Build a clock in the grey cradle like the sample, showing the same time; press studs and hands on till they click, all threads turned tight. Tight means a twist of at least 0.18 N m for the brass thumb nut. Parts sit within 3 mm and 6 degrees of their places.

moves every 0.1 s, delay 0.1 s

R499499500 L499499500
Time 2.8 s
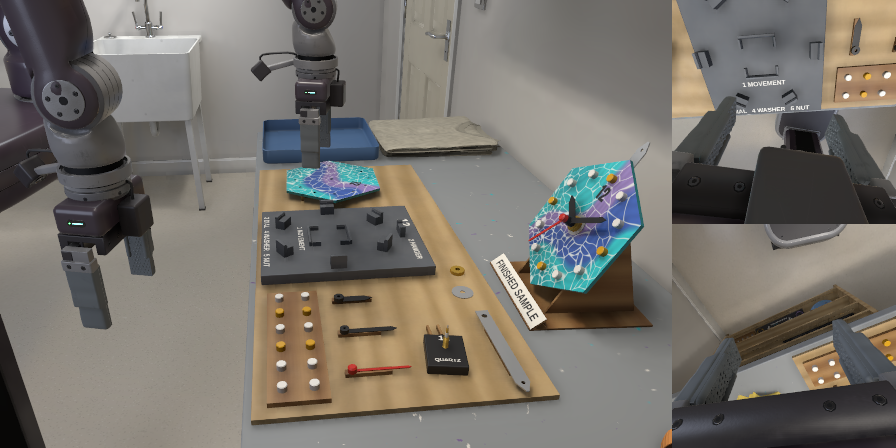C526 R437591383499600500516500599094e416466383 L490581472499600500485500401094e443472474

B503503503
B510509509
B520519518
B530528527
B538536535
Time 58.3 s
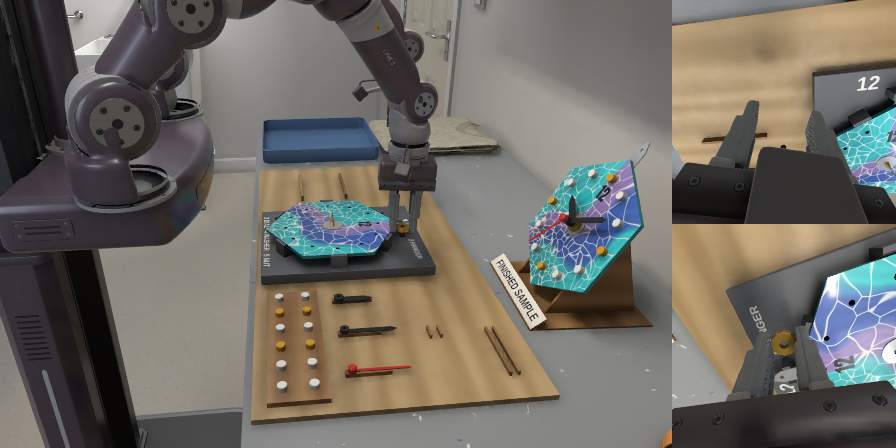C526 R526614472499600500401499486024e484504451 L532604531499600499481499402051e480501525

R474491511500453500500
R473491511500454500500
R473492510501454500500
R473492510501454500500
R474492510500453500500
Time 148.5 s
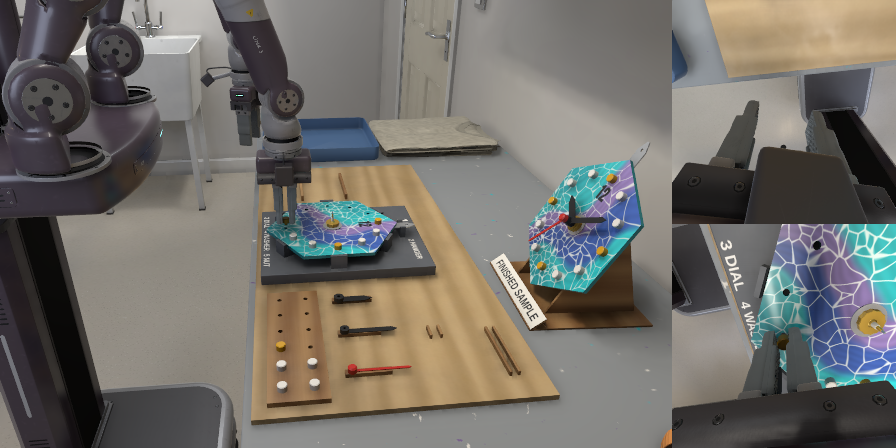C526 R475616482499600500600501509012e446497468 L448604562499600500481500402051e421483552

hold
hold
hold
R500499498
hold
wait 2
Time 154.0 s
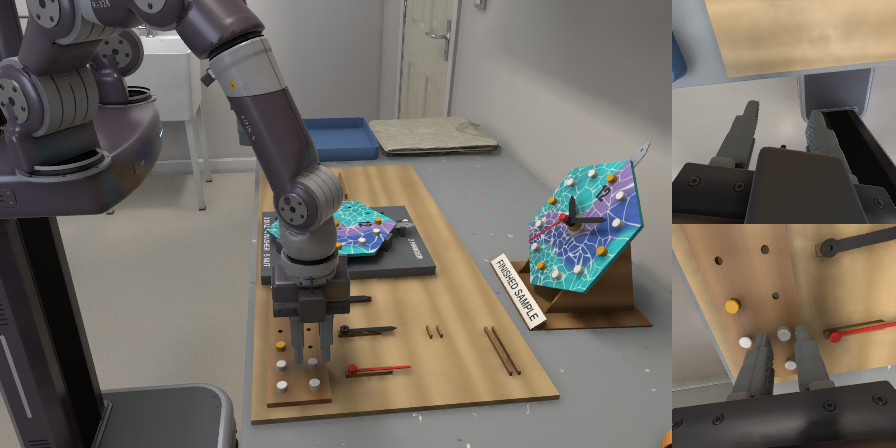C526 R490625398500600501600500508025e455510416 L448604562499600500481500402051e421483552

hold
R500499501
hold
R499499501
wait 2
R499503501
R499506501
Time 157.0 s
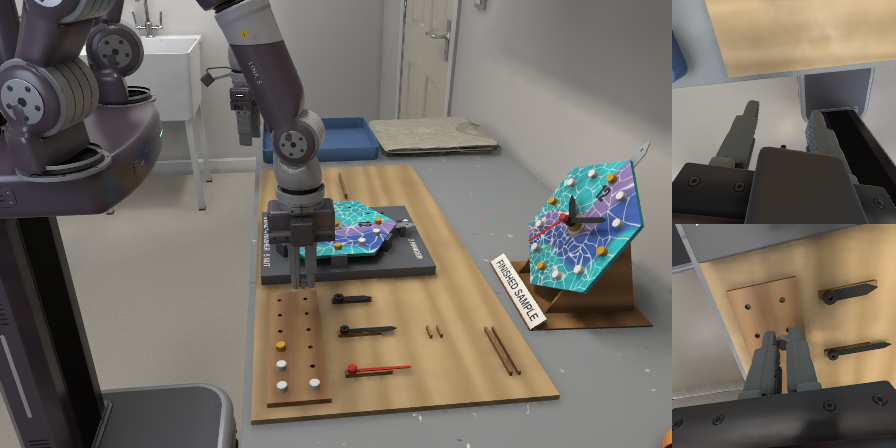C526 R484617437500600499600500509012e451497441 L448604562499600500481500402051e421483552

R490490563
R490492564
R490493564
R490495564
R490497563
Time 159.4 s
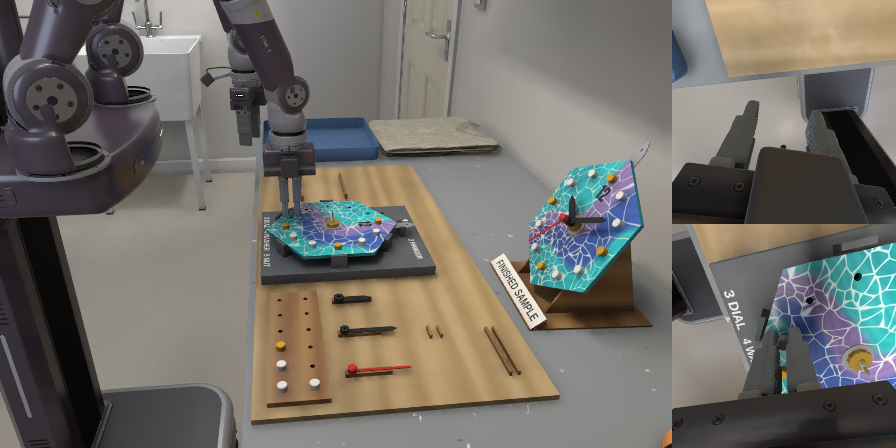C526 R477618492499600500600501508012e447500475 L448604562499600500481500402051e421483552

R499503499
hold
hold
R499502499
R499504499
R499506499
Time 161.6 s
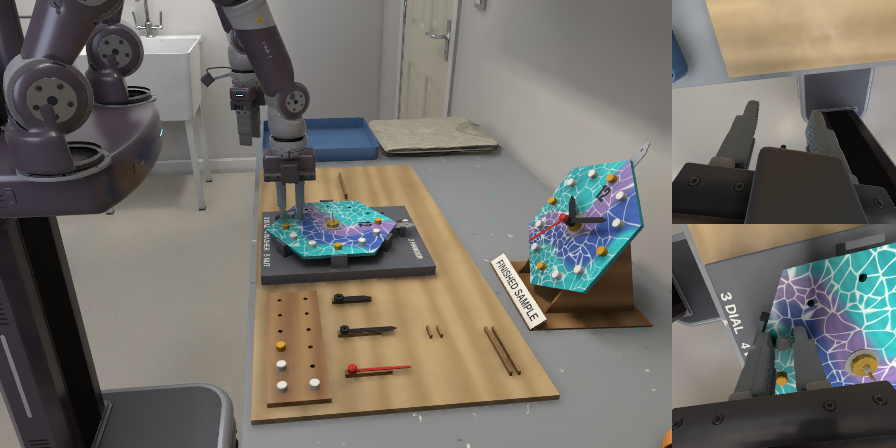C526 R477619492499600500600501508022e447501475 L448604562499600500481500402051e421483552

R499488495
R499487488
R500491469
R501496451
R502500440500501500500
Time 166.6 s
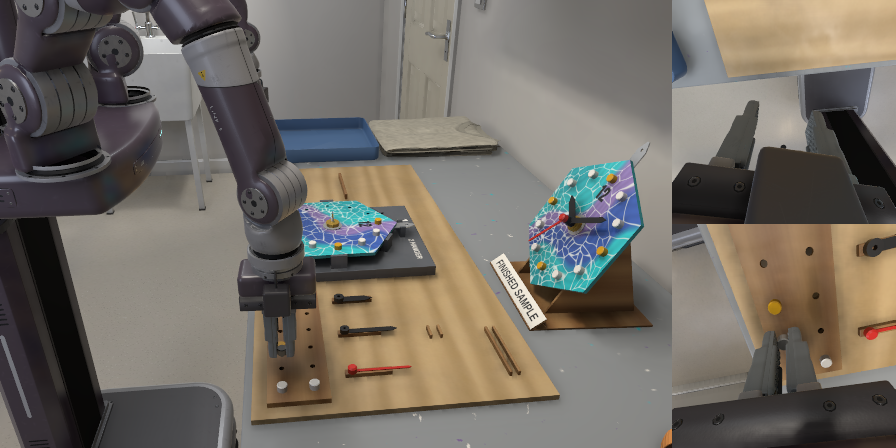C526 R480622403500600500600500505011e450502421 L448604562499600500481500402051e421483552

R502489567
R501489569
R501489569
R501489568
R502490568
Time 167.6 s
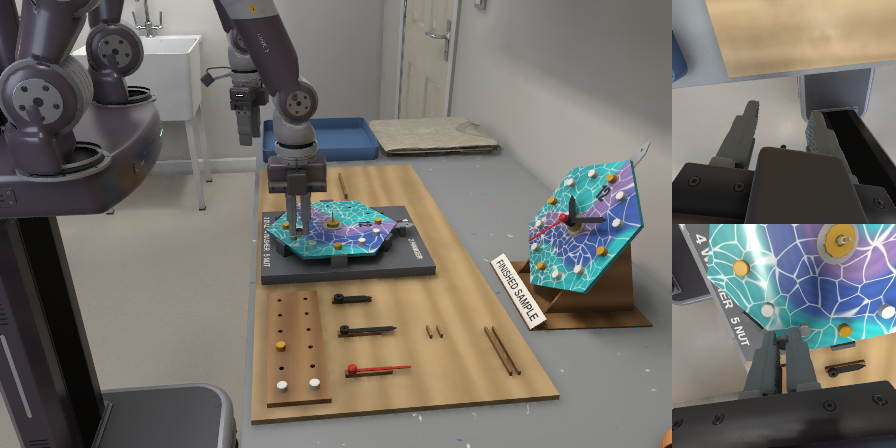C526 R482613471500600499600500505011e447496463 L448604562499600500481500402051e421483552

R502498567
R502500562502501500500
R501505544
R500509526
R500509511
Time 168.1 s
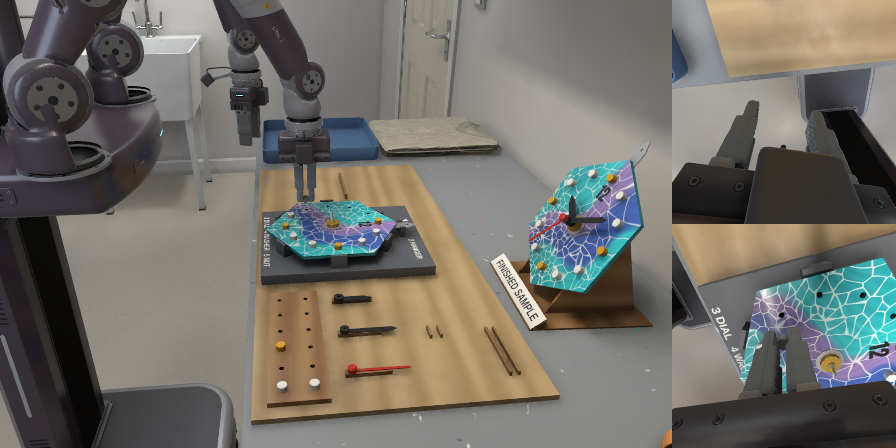C526 R484614501500600500600501505011e448501478 L448604562499600500481500402051e421483552

R500506503
R499503500
R499501499
hold
hold
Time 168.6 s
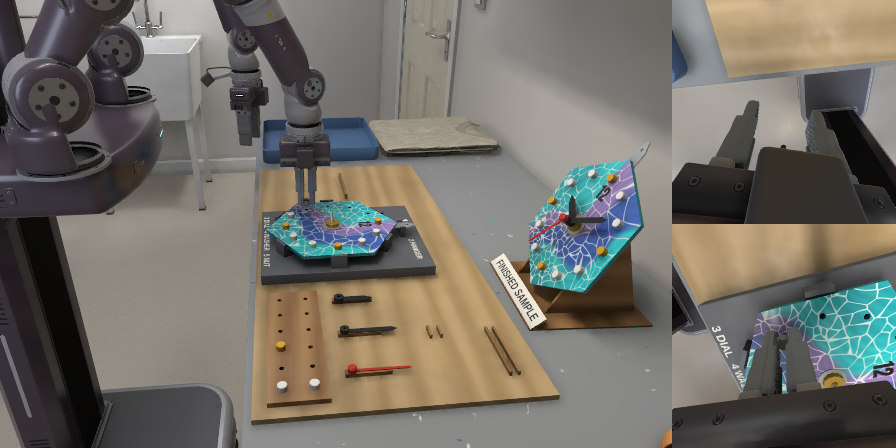C526 R484616502500600500600500505011e448503479 L448604562499600500481500402051e421483552

hold
hold
hold
R499499498
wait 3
R499503499
R499506499500499501500
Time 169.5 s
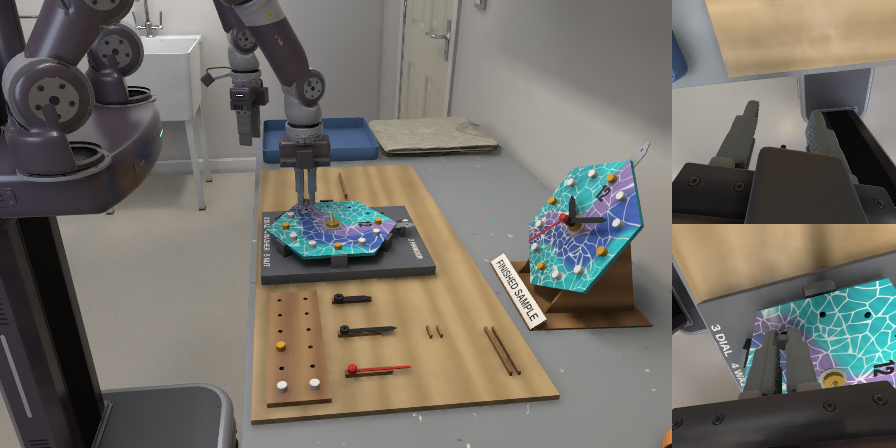C526 R484617501500600500600500505011e448503479 L448604562499600500481500402051e421483552

R499507499
R500506499
R499503499
hold
hold
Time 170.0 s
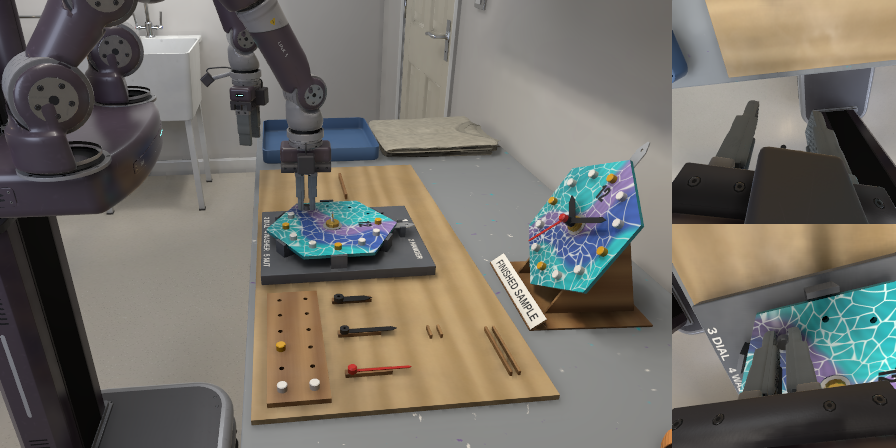C526 R484619501499600500600501505011e450505479 L448604562499600500481500402051e421483552

R499502499
R499504499
R499506499
R499508499
R499510499
R499511499
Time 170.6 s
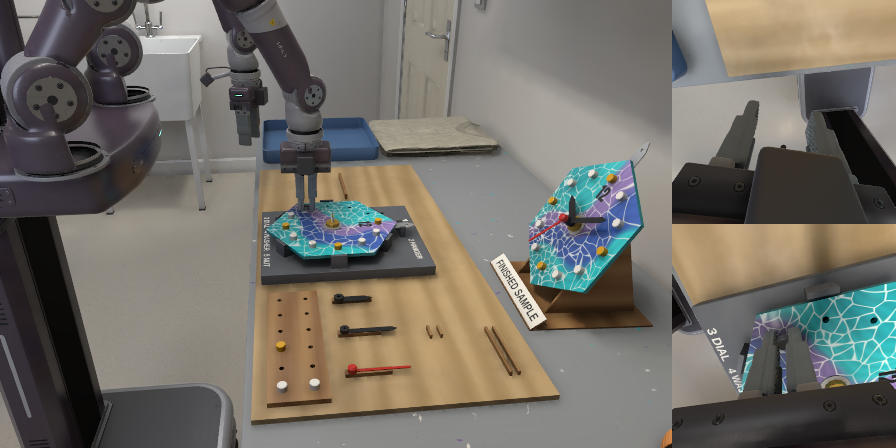C526 R484620501499600501600501505011e450505480 L448604562499600500481500402051e421483552

hold
hold
R500507499
R500504499
R500501499
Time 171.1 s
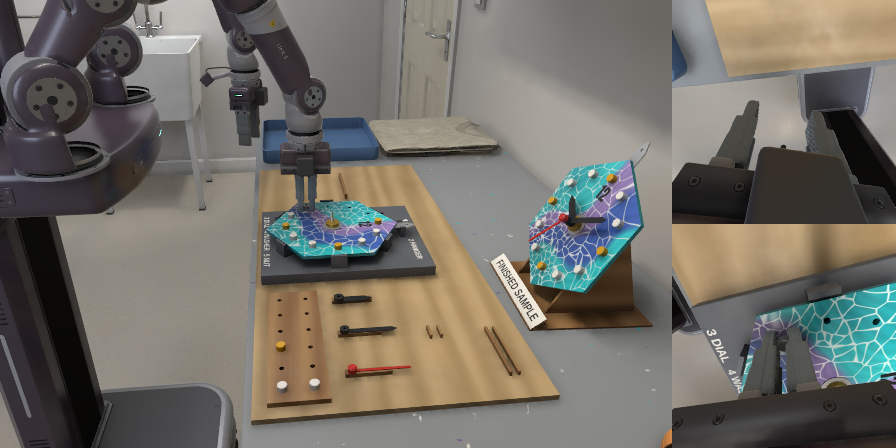C526 R484620501499600500600501505011e450506480 L448604562499600500481500402051e421483552

R500499499500500500511
R500498499
hold
hold
hold
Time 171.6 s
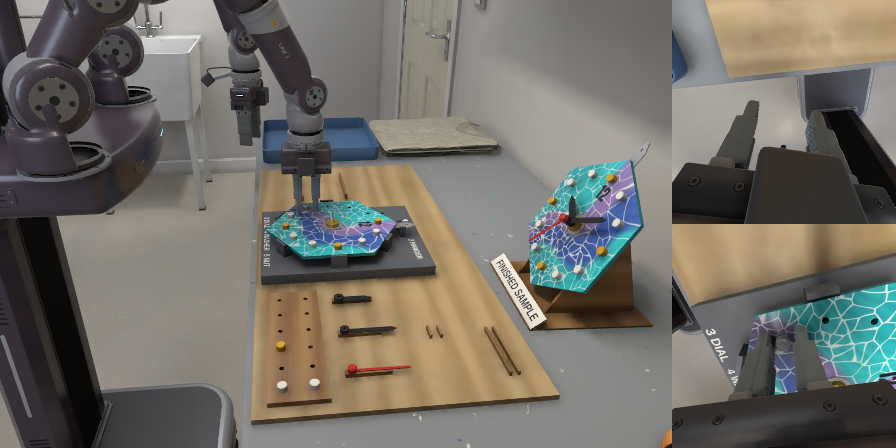C526 R484620501499600500600501505022e450505479 L448604562499600500481500402051e421483552

hold
hold
R499496499
R499491499500500499503
R499488495
R498488488
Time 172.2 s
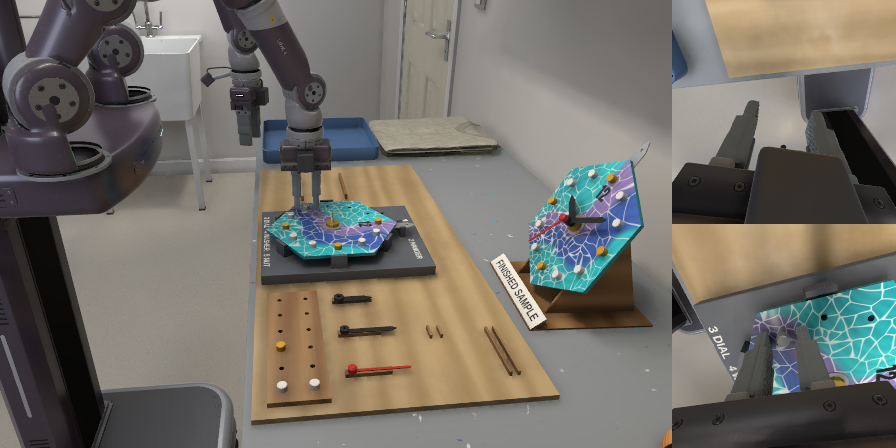C526 R484616500500600500600500505025e448503479 L448604562499600500481500402051e421483552

R498491470500501500500
R497496452
R497499441
R496500436500501500500
R496500435
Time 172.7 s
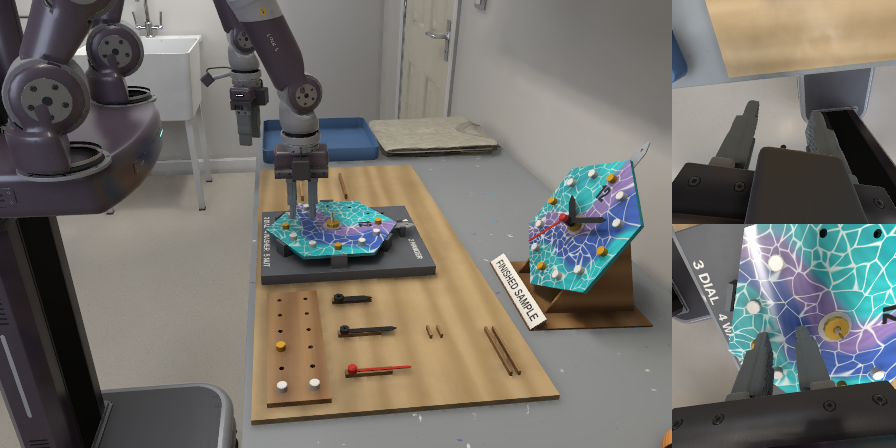C526 R482615474499600501600500504025e448497465 L448604562499600500481500402051e421483552

R495501434
R495502435499501500500
R496504435
R496506435498501500500
R496508435
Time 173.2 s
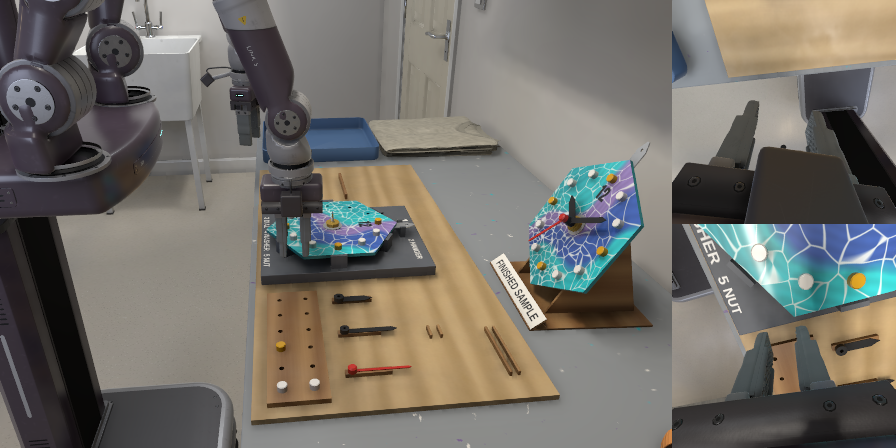C526 R481616444500600502600500502025e449496445 L448604562499600500481500402051e421483552

R496509435
R495509435499501500500
R496509438
R496509444
R497511460
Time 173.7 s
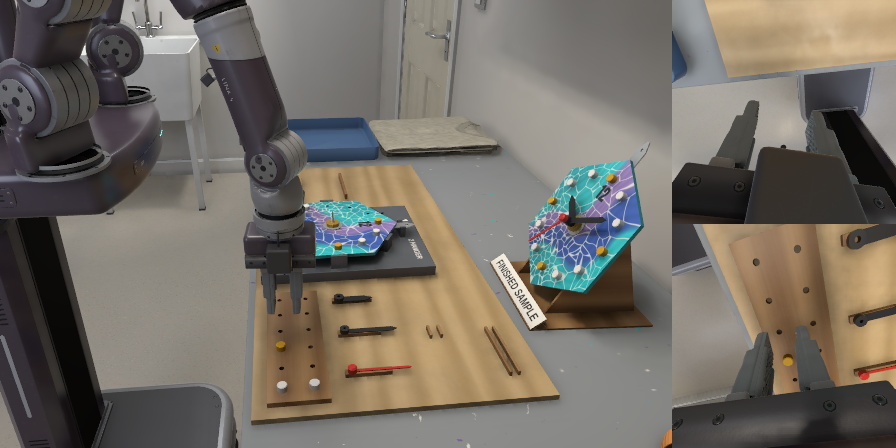C526 R479621413500600502600500501025e450501424 L448604562499600500481500402051e421483552

R498512477498501500500
R499508490
R499502497499500500500
hold
hold
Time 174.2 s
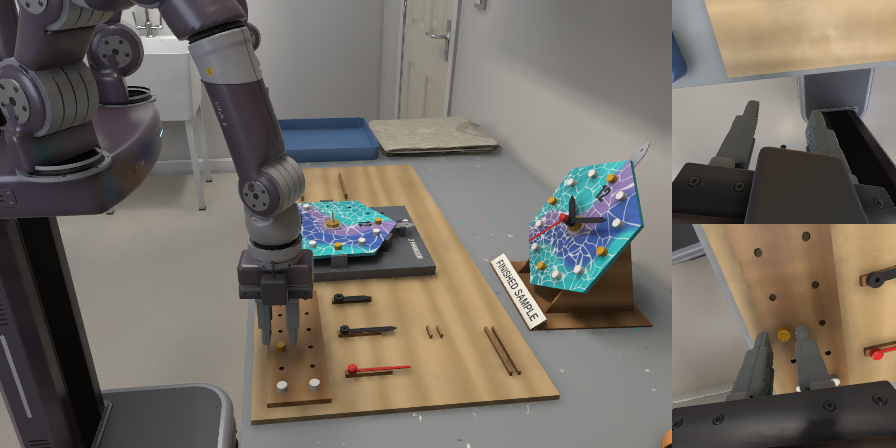C526 R478625407499600501600501501025e451504420 L448604562499600500481500402051e421483552

hold
hold
R500499501
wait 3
R499503500
R499507500
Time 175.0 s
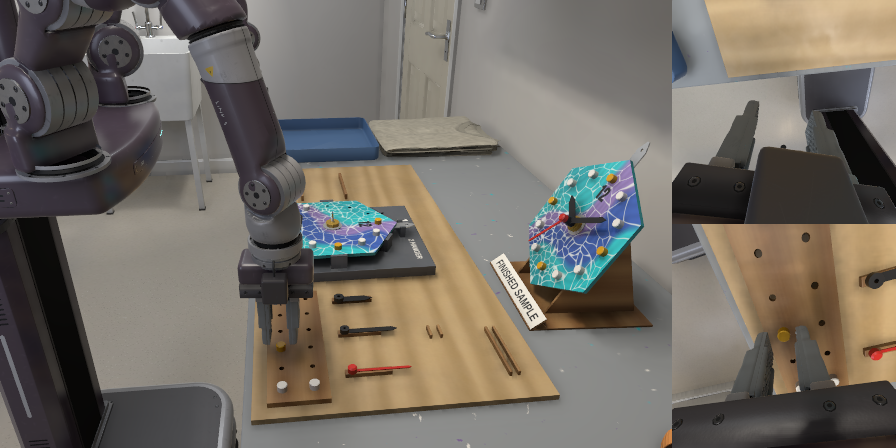C526 R478625407499600501600501501025e451505420 L448604562499600500481500402051e421483552

R499509501
R499509501
hold
R499501500
hold
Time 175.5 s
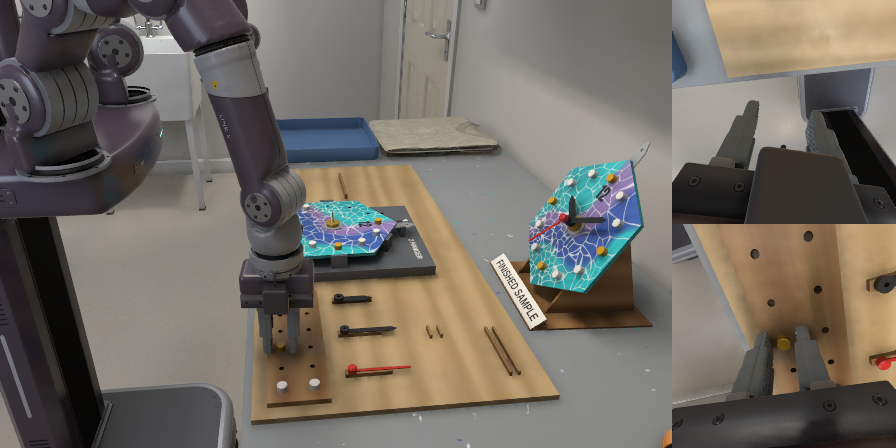C526 R478629407499600501600501501025e452507420 L448604562499600500481500402051e421483552

R499499500500500500474
hold
hold
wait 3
R499494500
R500489502
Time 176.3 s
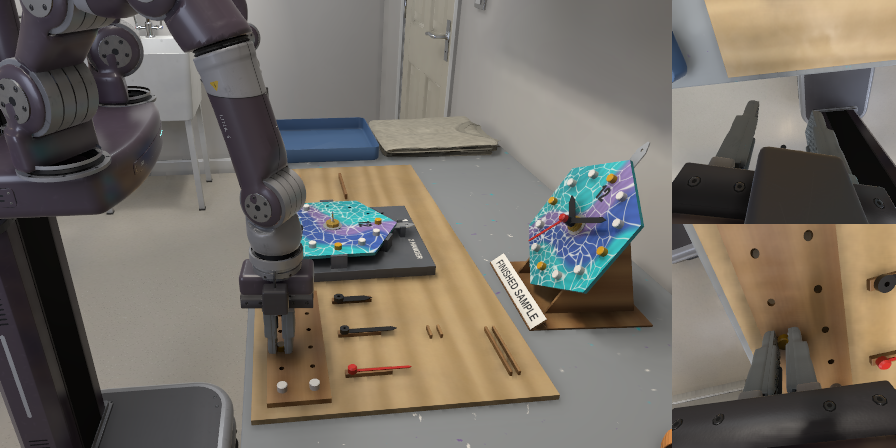C526 R478629407499600501600501501011e452507420 L448604562499600500481500402051e421483552

R501484509
R502482520
R505483539
R508485555
R509486563
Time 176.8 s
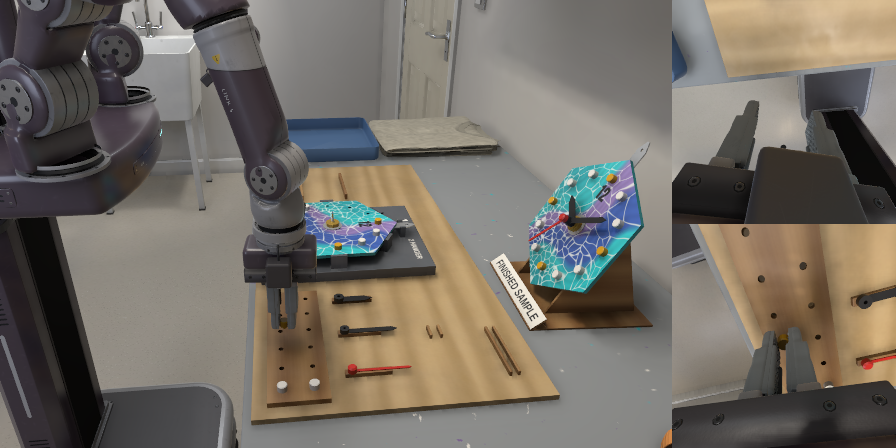C526 R480621418499600500600501501011e451500431 L448604562499600500481500402051e421483552

R510485565
R509486566
R509486566
R509486565
R509486565
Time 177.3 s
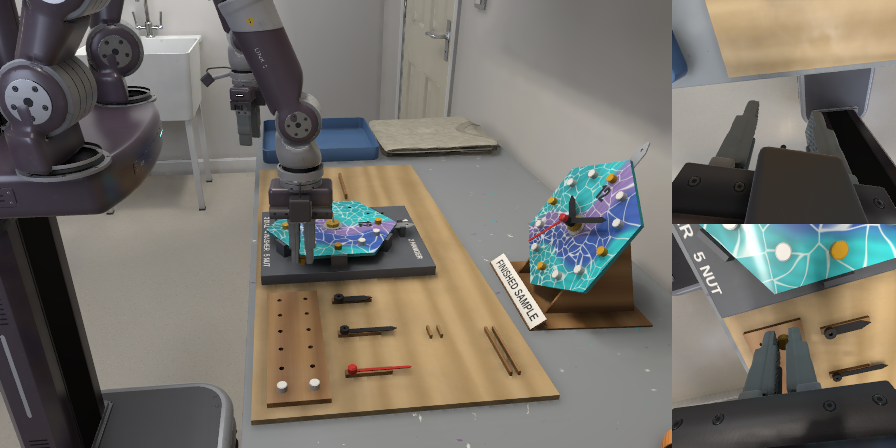C526 R486613455499600499600501501011e450496452 L448604562499600500481500402051e421483552

R509486565
R509488565
R510492565
R510498565
R509506562502500500500
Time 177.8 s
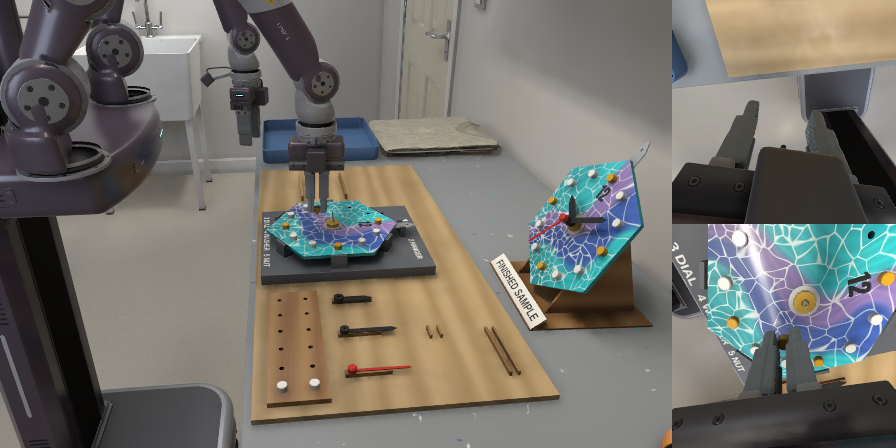C526 R492609488499600499600501501011e450499470 L448604562499600500481500402051e421483552

R508512556
R506515539
R503514522
R500511508
R499508501
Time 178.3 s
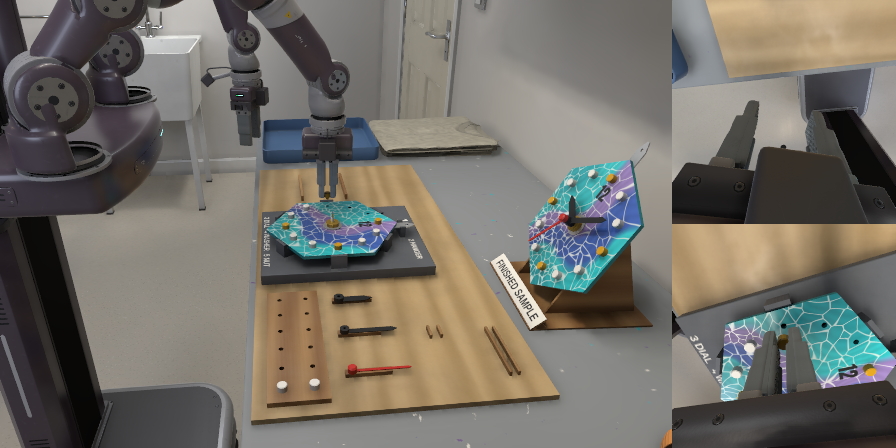C526 R494615506499600500600501501011e453508480 L448604562499600500481500402051e421483552

R500504499
hold
hold
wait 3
R499499498
hold
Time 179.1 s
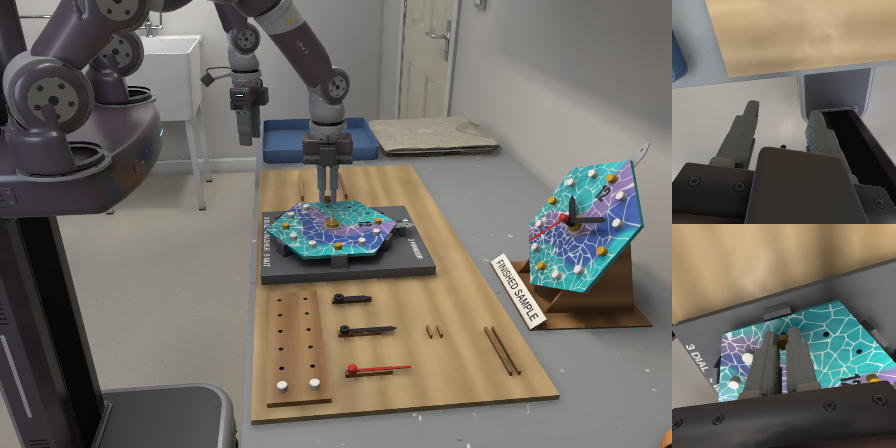C526 R494617505499600501600501501011e453509480 L448604562499600500481500402051e421483552

hold
hold
R499500499
R498502500
R498504500
R499505499
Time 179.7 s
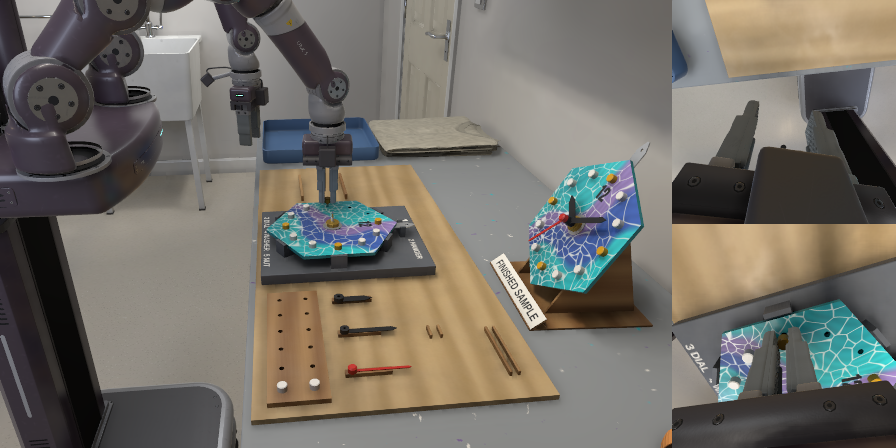C526 R494618505499600501600501501011e454509481 L448604562499600500481500402051e421483552

R500504499
R500503499
hold
R499500499
hold
hold
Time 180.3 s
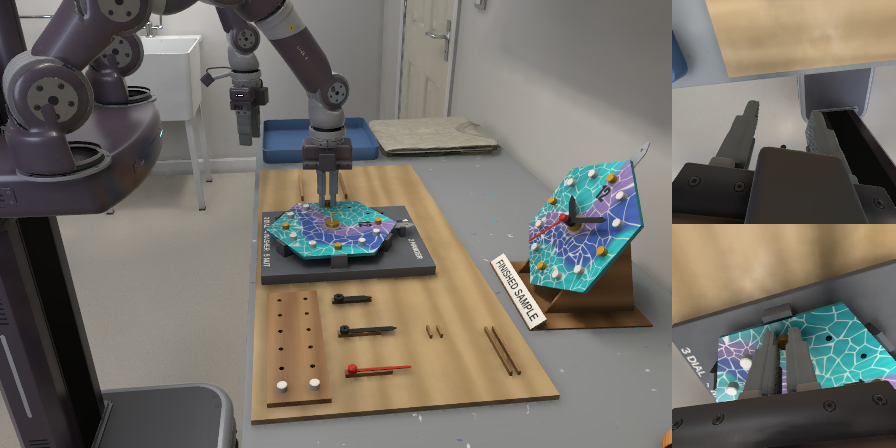C526 R494619505499600501600501501011e454510481 L448604562499600500481500402051e421483552

R499502500
R499504500
R499506499
R499508499
R499510499
R499511499
hold
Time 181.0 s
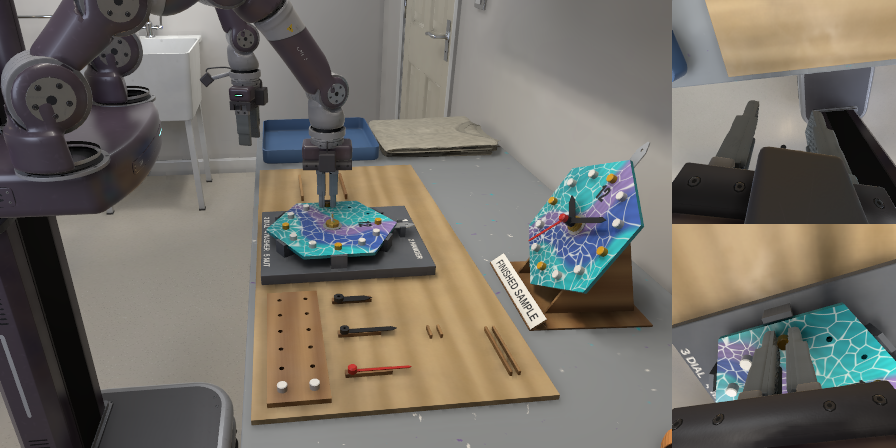C526 R494620505499600501600501501011e454511481 L448604562499600500481500402051e421483552

hold
R499507499
R499505499
R499502499
R499500499500500500510
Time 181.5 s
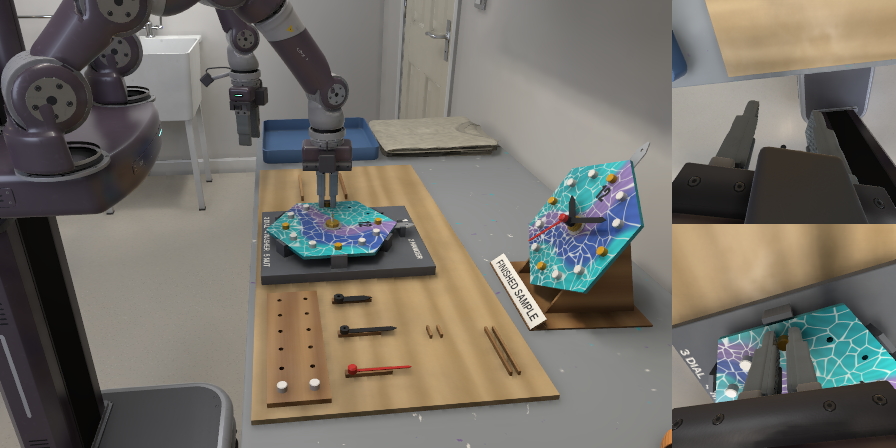C526 R494620505499600501600501501012e454511481 L448604562499600500481500402051e421483552

R499499499
hold
hold
hold
hold
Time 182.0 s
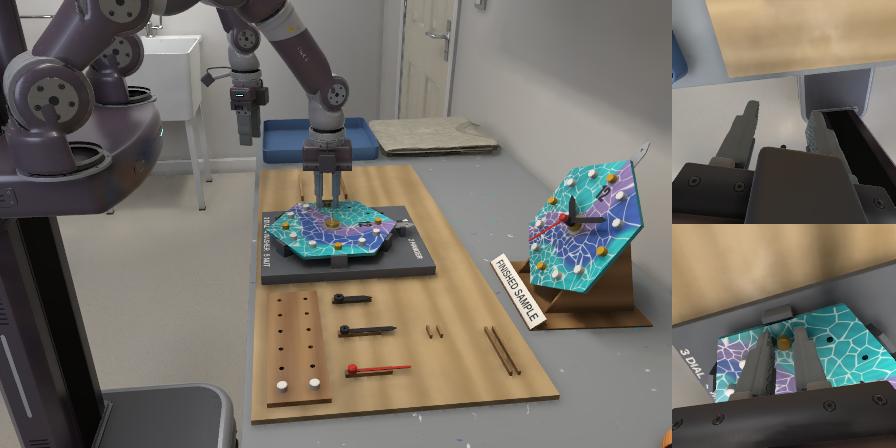C526 R494620505499600501600501501022e454511481 L448604562499600500481500402051e421483552

hold
R500496499
R499491499500500500503
R499487496
R499484491
R499483473
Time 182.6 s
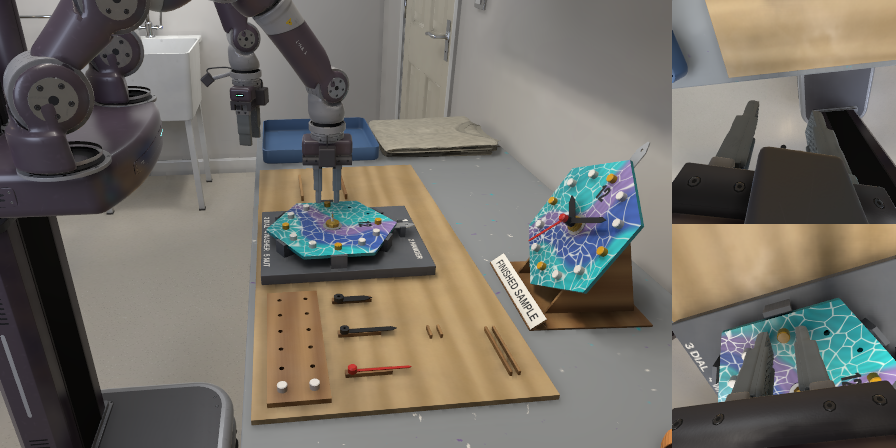C526 R494615504499600501600501501025e453507479 L448604562499600500481500402051e421483552

R498483456
R498487443500501500500
R498493438
R498499436499501500500
R497504436
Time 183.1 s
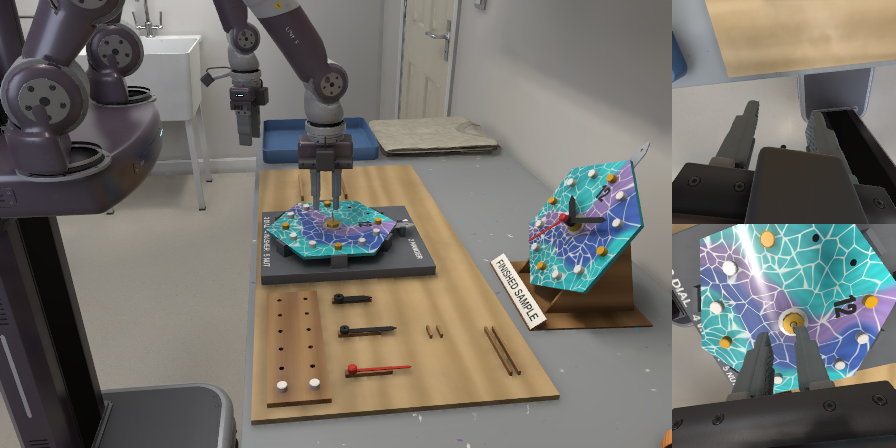C526 R494610473500600501600500500025e452498463 L448604562499600500481500402051e421483552

R498506436499501500500
R498508436
R497508436
R497509436499501500500
R497509436
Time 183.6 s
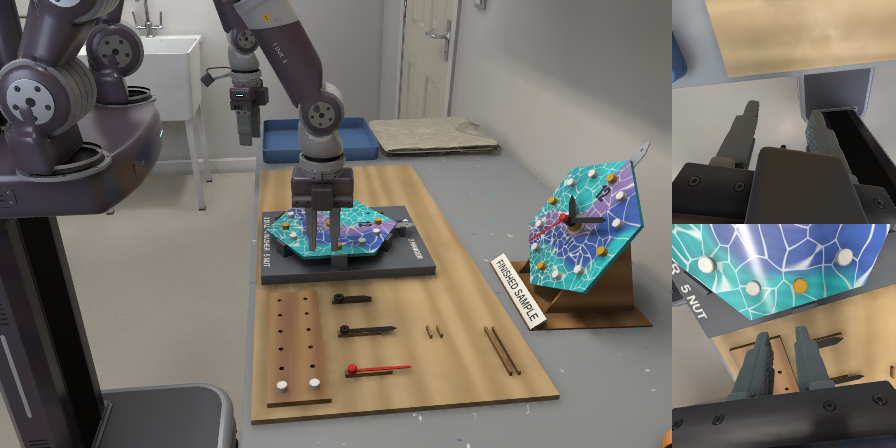C526 R492614441499600502600501498025e453499445 L448604562499600500481500402051e421483552

R497509436
R498508436
R498508436499501500500
R497508437
R497509437
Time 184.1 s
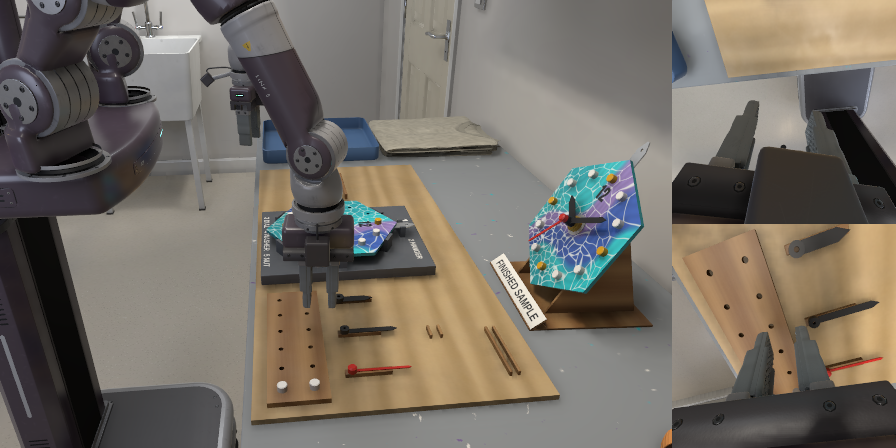C526 R492618412499600502600501497025e454504425 L448604562499600500481500402051e421483552

R498509440498501499500
R497509445
R498511461
R499512478499500500500
R499508491
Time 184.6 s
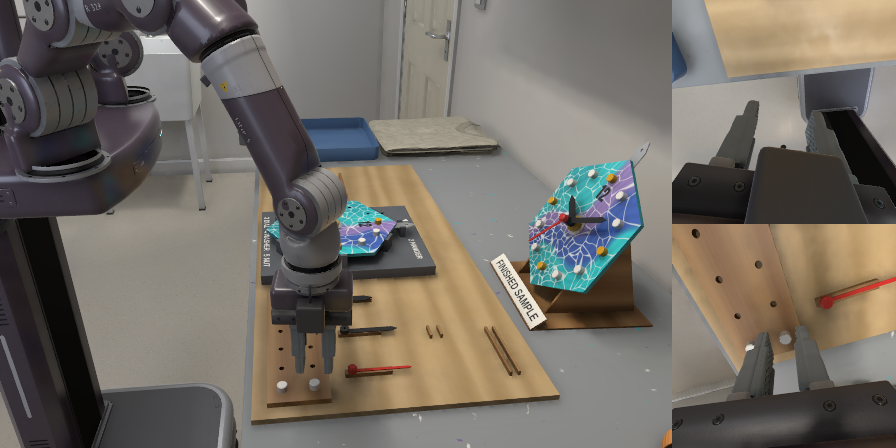C526 R491625389500600502600500496025e454512411 L448604562499600500481500402051e421483552

hold
hold
hold
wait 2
R500499502
hold
